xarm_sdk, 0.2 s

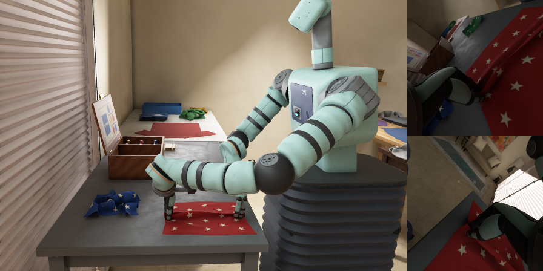R 323 132 14, 0 1 -100, 0 100 1, 0, tips 10 31 105, 17 40 105, 2 40 105. L 536 126 13, 0 0 -100, 0 100 0, 0, tips 12 -31 105, 18 -40 105, 5 -40 105. Base. Camera 520 1014 478, -9 -97 -24, -100 8 3
right.set_servo_cartesian([322.5, 131.8, 13.7, 179.6, 0.0, -180.0])
right.set_gripper_position(0)
right.move_thumb(10.4, 31.0, 104.8)
right.move_index(16.9, 40.1, 104.8)
right.move_middle(1.8, 39.9, 105.0)
left.set_servo_cartesian([535.9, 125.6, 12.9, 179.9, 0.0, 180.0])
left.set_gripper_position(0)
left.move_thumb(12.1, -30.7, 105.1)
left.move_index(18.1, -40.3, 104.9)
left.move_middle(4.6, -39.8, 104.7)
base.move(0.0, 0.0, 0.0)

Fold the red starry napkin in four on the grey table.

right.set_servo_cartesian([322.9, 131.4, 11.3, 179.7, -0.1, -180.0])
right.move_thumb(15.2, 52.9, 96.1)
right.move_index(16.0, 27.7, 99.3)
right.move_middle(3.6, 33.7, 101.6)
left.set_servo_cartesian([535.9, 126.1, 10.2, 179.9, -0.1, 180.0])
left.set_gripper_position(2)
left.move_thumb(15.2, -52.6, 96.3)
left.move_index(15.9, -26.4, 97.9)
left.move_middle(4.4, -33.6, 101.7)
base.move(0.0, -0.1, 0.0)
